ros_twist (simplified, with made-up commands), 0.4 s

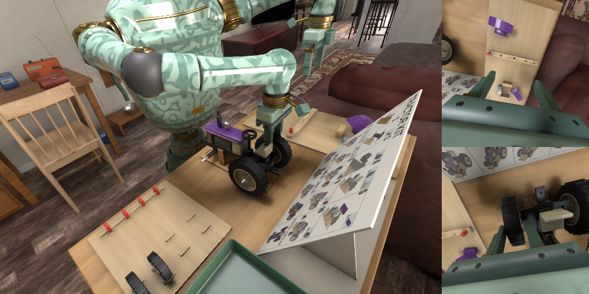R 504 28 105, 0 1 -100, 18 -98 -1, 39. L 435 301 226, 0 0 -100, -17 99 0, 81. Base. Camera 829 -388 498, -65 45 -61, 63 77 -9

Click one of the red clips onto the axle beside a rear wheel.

right_twist: {linear: {x: 0.001, y: 0.000, z: 0.042}, angular: {x: 0.00, y: 0.00, z: 0.00}}
right_gripper: {position: 0.039}
left_twist: {linear: {x: 0.000, y: 0.000, z: 0.000}, angular: {x: 0.00, y: 0.00, z: 0.00}}
left_gripper: {position: 0.081}
cmd_vel: {linear: {x: 0.000, y: 0.000}, angular: {z: 0.000}}
